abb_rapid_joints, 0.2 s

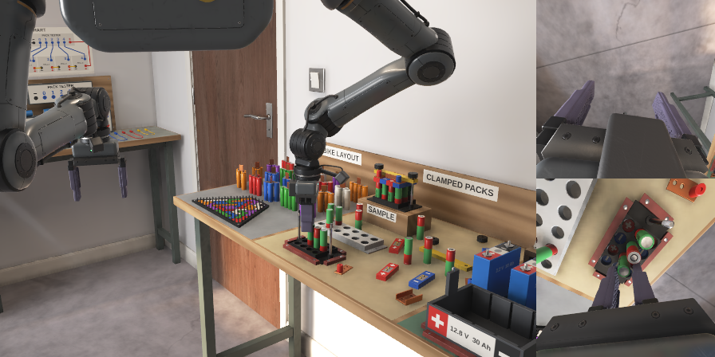R joints 13 60 -61 109 -54 -42 46, 246 -305 68, 0 0 -100, -93 36 0, 24. L joints -27 7 -13 130 0 -102 15, 261 187 184, 0 0 -100, 0 -100 0, 94. Torso joints 721. Base. Camera -907 2 523, 95 -17 -27, -18 -98 -2
T_ROB_R: MoveAbsJ [12.7,60.2,-60.8,109.2,-54.4,-41.8,46.0], vmax, fine, tool0;
T_ROB_R: g_MoveTo 23.9;
T_ROB_L: MoveAbsJ [-27.1,7.0,-13.4,129.7,0.0,-101.7,15.1], vmax, fine, tool0;
T_ROB_L: g_MoveTo 94.0;
Set_torso [721.3];
Set_base [0.0,0.0,0.0];

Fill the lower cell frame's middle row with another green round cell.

T_ROB_R: MoveAbsJ [13.3,62.3,-59.1,112.1,-57.8,-40.8,50.6], vmax, fine, tool0;
T_ROB_R: g_MoveTo 28.9;
